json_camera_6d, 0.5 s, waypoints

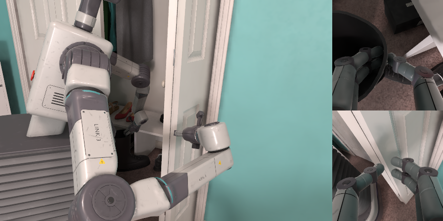R 68 94 893, -32 9 94, 94 17 30, 10, tips 0 -14 146, 12 13 147, -12 13 147. L -272 174 1696, -46 54 70, 73 -22 65, 4, tips 0 5 144, 12 -15 146, -12 -16 147. Camera 1153, 5 -93 -36
{"right": {"position": [0.068, 0.094, 0.893], "rotation": [0.132, -0.982, 0.138, 0.939, 0.168, 0.299], "gripper": 0.010, "thumb": [0.000, -0.014, 0.146], "index": [0.012, 0.013, 0.147], "middle": [-0.012, 0.013, 0.147]}, "left": {"position": [-0.272, 0.174, 1.696], "rotation": [-0.500, -0.815, 0.293, 0.732, -0.216, 0.646], "gripper": 0.004, "thumb": [0.000, 0.005, 0.144], "index": [0.012, -0.015, 0.146], "middle": [-0.012, -0.016, 0.147]}}

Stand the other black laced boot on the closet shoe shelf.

{"right": {"position": [0.068, 0.094, 0.893], "rotation": [0.132, -0.982, 0.137, 0.939, 0.168, 0.299], "gripper": 0.011, "thumb": [0.000, -0.015, 0.146], "index": [0.012, 0.013, 0.147], "middle": [-0.012, 0.013, 0.147]}, "left": {"position": [-0.267, 0.167, 1.686], "rotation": [-0.513, -0.813, 0.275, 0.709, -0.221, 0.670], "gripper": 0.000, "thumb": [0.000, -0.016, 0.131], "index": [0.012, 0.004, 0.138], "middle": [-0.012, 0.005, 0.138]}}
